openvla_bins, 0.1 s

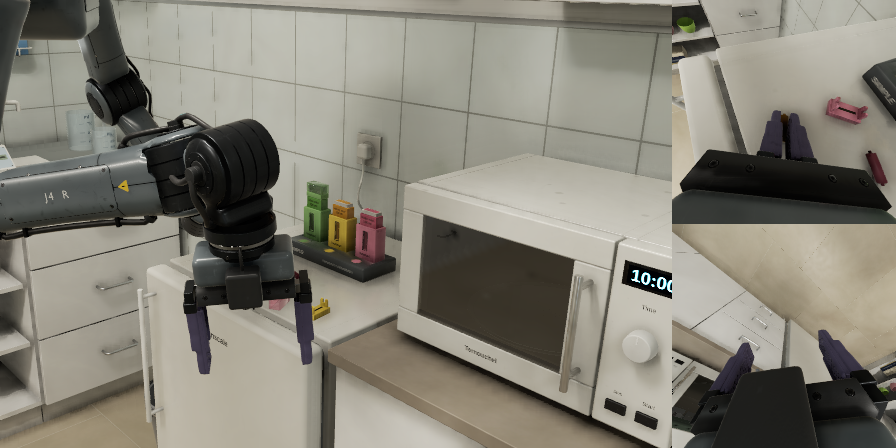R -84 133 743, 6 91 40, -99 9 -6, 94. L -228 96 1587, -19 41 89, 97 -5 22, 12. Base. Camera 615, 2 -95 -31

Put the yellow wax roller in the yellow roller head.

128 128 128 128 128 128 255 130 121 124 128 131 129 1 128 128 128
